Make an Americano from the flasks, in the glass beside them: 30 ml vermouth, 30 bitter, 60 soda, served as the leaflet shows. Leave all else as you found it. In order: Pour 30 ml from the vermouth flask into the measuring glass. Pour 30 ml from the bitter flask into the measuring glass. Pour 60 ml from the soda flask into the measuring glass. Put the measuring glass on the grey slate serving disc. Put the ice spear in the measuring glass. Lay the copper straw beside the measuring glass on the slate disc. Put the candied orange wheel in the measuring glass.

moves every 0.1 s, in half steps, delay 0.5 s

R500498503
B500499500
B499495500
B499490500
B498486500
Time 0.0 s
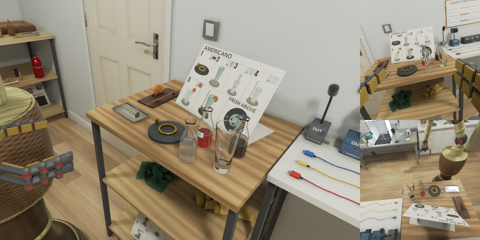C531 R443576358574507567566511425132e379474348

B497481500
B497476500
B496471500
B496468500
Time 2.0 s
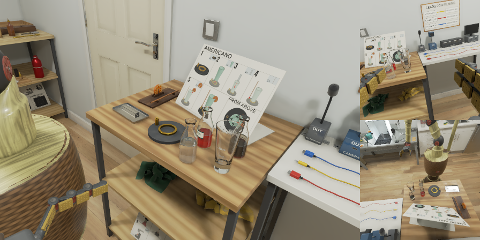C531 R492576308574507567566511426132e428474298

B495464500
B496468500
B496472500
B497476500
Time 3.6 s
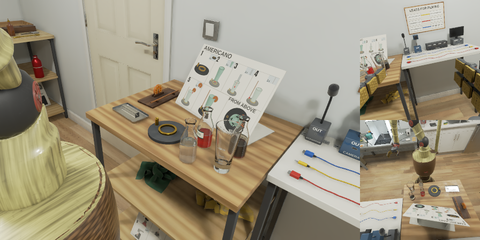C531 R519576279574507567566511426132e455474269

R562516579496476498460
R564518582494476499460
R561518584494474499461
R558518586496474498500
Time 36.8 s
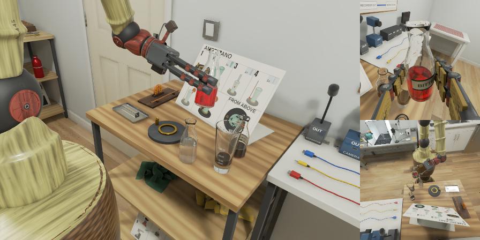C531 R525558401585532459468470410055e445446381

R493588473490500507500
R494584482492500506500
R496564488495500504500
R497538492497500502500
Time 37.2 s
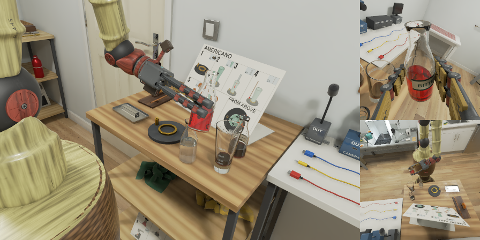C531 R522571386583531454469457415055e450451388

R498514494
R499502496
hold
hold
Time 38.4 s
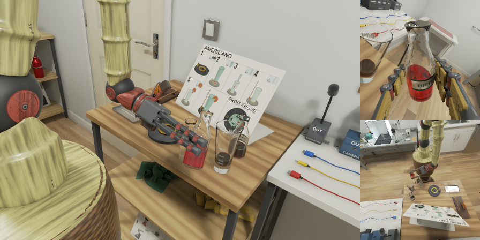C531 R522591382582531452471450419055e459466405

R508496497495496504500
R514498495489496508500
R521498492481494511500
R529498489475490513500
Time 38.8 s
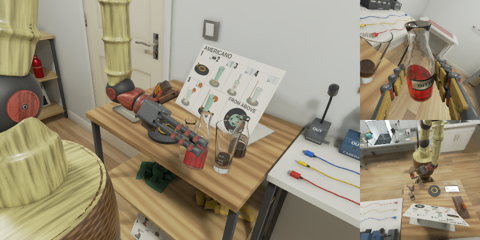C531 R522591382582531452471450419055e459467405

R532496486473490514500
R533496488473490517500
R530494490473490517500
R527494493473488517500
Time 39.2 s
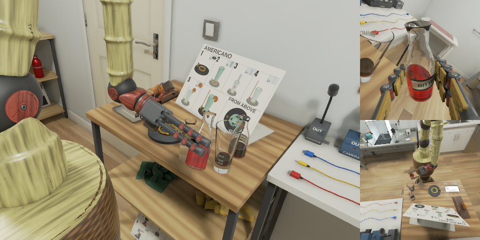C531 R525591381582531452477440423055e462466404

R525490494473488514500
R521488492473490514500
R517486493472490516500
R513484491472490516500
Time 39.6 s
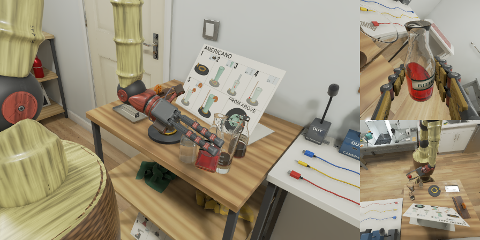C531 R531591380582531451489425434055e467466402

R509482491472488516500
R505480494475490516500
R505480496478492514500
R505484496481494511500
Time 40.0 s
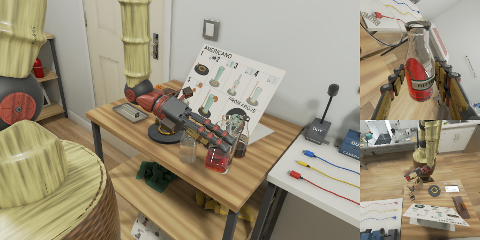C531 R537589378582531452505412453055e470465400

R504486499483494510500
R504486499483494510500
R504482499483492510500
R506480498481492511500
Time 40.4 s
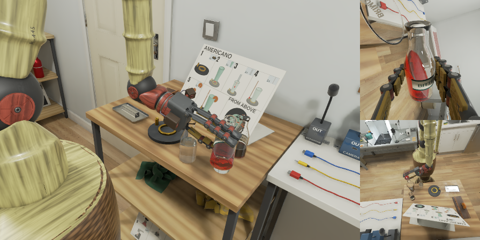C531 R538586378582531452517407468055e470462397

R503482498484494509500
R502488496489496505500
R502492499
hold
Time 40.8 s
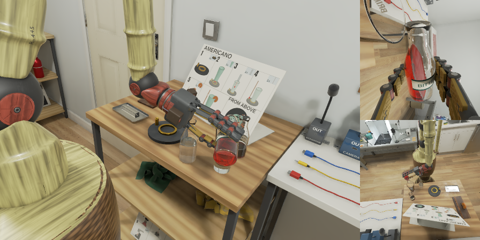C531 R539584378582531452525405482055e470460395

hold
hold
hold
hold
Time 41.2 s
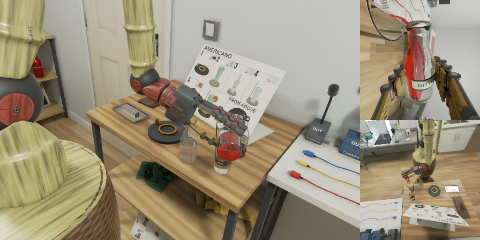C531 R540581378582531452530405491055e469458394

hold
hold
hold
hold
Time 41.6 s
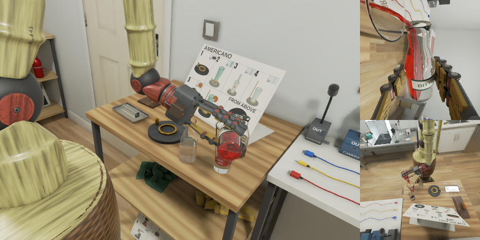C531 R540581378582531452530405491055e469458394

hold
hold
hold
hold
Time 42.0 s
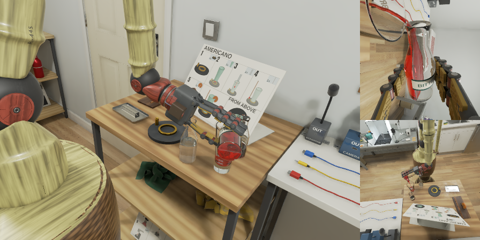C531 R540581378582531452530405491055e469458394

hold
R498498497
R495506496511504495500
R492514499522508486500
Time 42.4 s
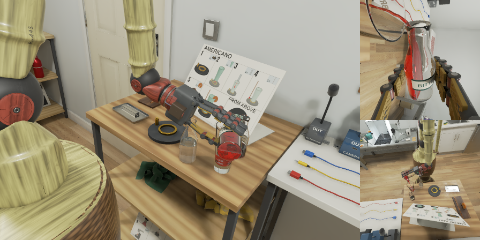C531 R540581378582531452530405491055e469458394

R489520498529512482500
R489520498531512482500
R490518500533512481500
R490516500533512481500
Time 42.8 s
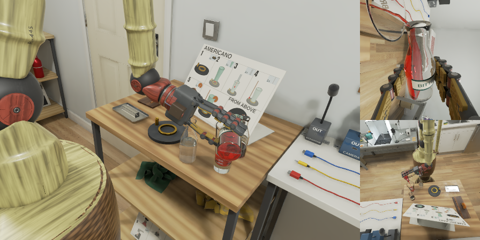C531 R540583377582531452527405485055e469459394

R488516504533512481500
R486514508533512481500
R478510506531512482500
R470504502531512482500
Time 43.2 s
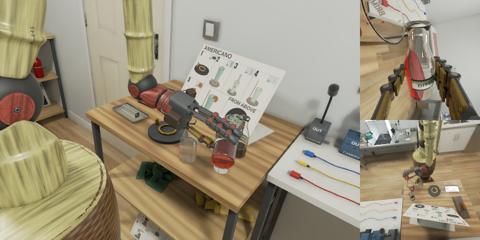C531 R538587378582531452514408464055e470463397

R467500502533512481500
R464500504533512481500
R464498509531512482500
R463496510530512483500
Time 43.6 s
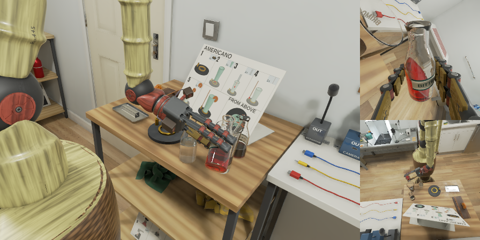C531 R534591379582531452495420440055e469466401

R468494511527512486500
R474496509521510488500
R485496503511504492500
hold
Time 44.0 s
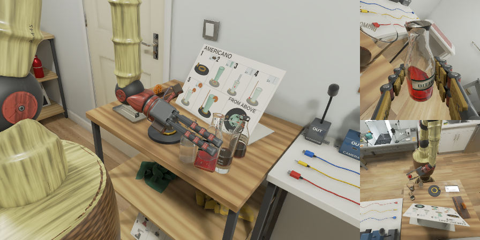C531 R527591381582531453481436426055e463466403

hold
hold
hold
hold
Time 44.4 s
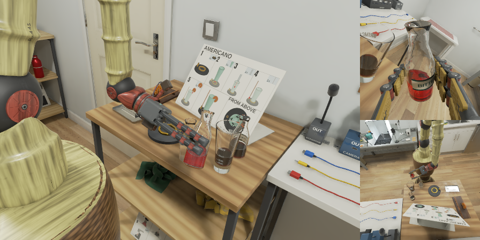C531 R521591383582531452471450419055e459466404

R508498494495498504500
R517500490489496508500
R529500486479494512500
R535498484473490514500
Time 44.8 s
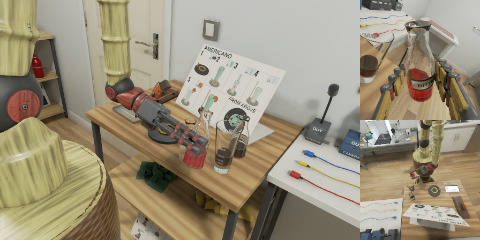C531 R521591383582531452471450418055e458466404

R535496484470488517500
R532496486471488518500
R531494492471488518500
R528492494470488517500
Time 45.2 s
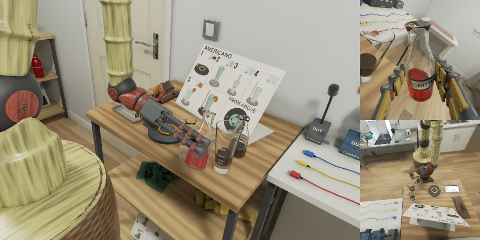C531 R525591382582531452476442422055e462467404

R525488494470488517500
R521486492470488517500
R515482489470488517500
R510480490470488517500
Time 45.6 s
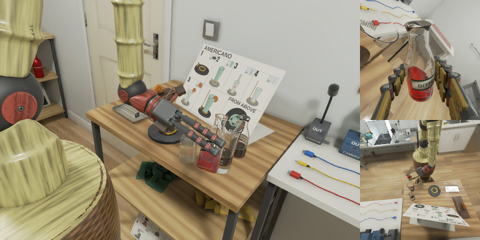C531 R533591379582531452493422438055e468466401

R508478494470490517500
R506478495470490517500
R506480498475492513500
R504484499481492511500
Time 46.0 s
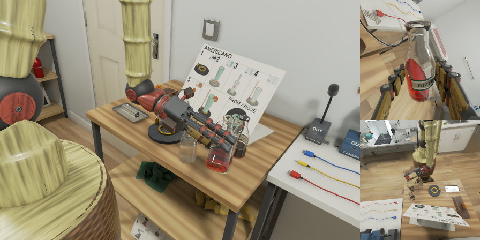C531 R537588378582531452509410457055e470465399

R504484499484494509500
R503484498484494509500
R505484496484494509500
R504484499486494508500
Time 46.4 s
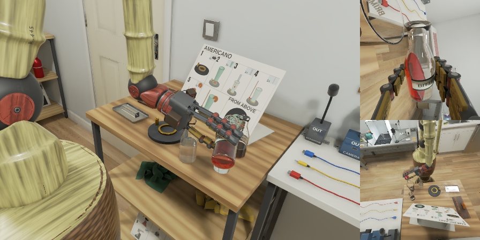C531 R539585377582531452521405476055e470461396

R502488499491498504500
R500494497497500502500
hold
R499498498502500499500
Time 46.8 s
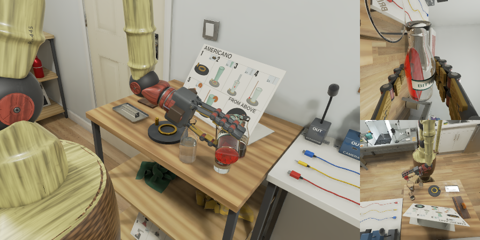C531 R540582378582531452529405488055e469459394

R493506497511504492500
R490516497522508486500
R490520497528510484500
R490518500531512482500
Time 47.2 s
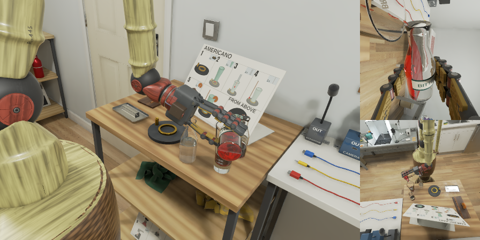C531 R540581378582531452530405491055e469458393

R490518500533512481500
R490518500533512481500
R488516504533512481500
R483512507533512481500
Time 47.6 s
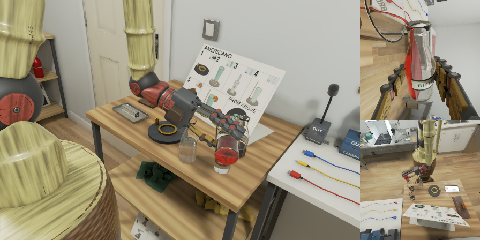C531 R539585378582531452520406474055e470461396

R478508506533512481500
R472504503531512482500e487510519
R467502502531512482500e484508519
R464500504533512481500e477506516
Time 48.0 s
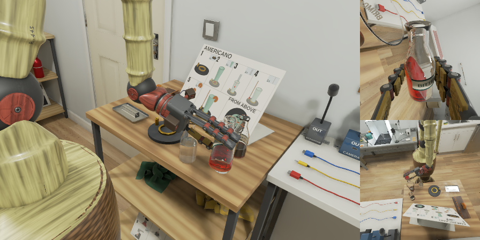C531 R536590378582531452504413450055e470465399

R461498508533512481500e473504514
R463496510531512482500
R467494509527512486500
R473496507519510489500
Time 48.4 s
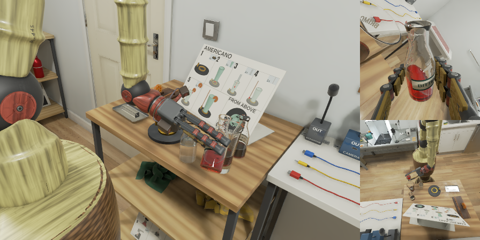C531 R531591380582531452489426434055e467466402

R485496503511504495500
hold
hold
hold
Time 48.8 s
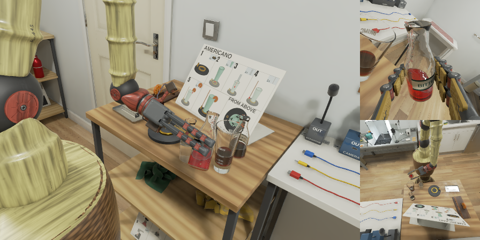C531 R523591382582531452474445420055e461466404

hold
hold
hold
R502484503502500499500
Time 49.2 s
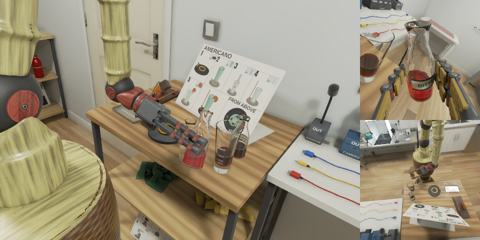C531 R521591383582531452472450418055e459466405

R504466512503500498500
R508440524505500496500
R510420535506500495500
R514406547511500495500
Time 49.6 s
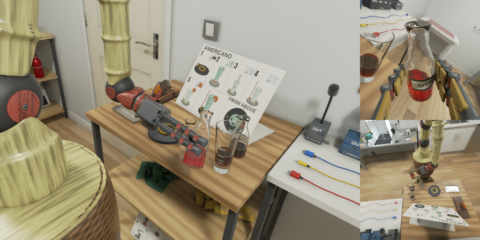C531 R521591383582531452472450418055e459466405

R517406554513500493500
R521412564516500491500
R526424573519500489500
R528454586522500486500
